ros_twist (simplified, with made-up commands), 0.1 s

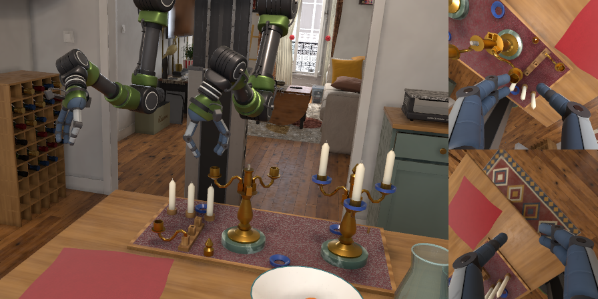R 539 -320 255, 34 -7 -94, -64 -75 -17, 51, tips 0 -35 145, 12 33 146, -12 33 146. L 564 100 273, -5 9 -99, 52 -85 -11, 43, tips 0 30 145, 12 -29 146, -12 -29 146. Base. Camera 1687 325 632, -94 -15 -30, -18 98 6

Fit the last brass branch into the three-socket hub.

right_twist: {linear: {x: 0.000, y: 0.000, z: 0.000}, angular: {x: 0.00, y: 0.00, z: 0.00}}
right_gripper: {position: 0.051}
right_thumb: {thumb_x: 0.000, thumb_y: 0.000, thumb_z: 0.000}
right_index: {index_x: 0.000, index_y: 0.000, index_z: 0.000}
right_middle: {middle_x: 0.000, middle_y: 0.000, middle_z: 0.000}
left_twist: {linear: {x: 0.094, y: -0.168, z: -0.142}, angular: {x: -0.04, y: 0.00, z: -0.29}}
left_gripper: {position: 0.043}
left_thumb: {thumb_x: 0.000, thumb_y: 0.000, thumb_z: 0.000}
left_index: {index_x: 0.000, index_y: 0.000, index_z: 0.000}
left_middle: {middle_x: 0.000, middle_y: 0.000, middle_z: 0.000}
cmd_vel: {linear: {x: 0.000, y: 0.000}, angular: {z: 0.00}}
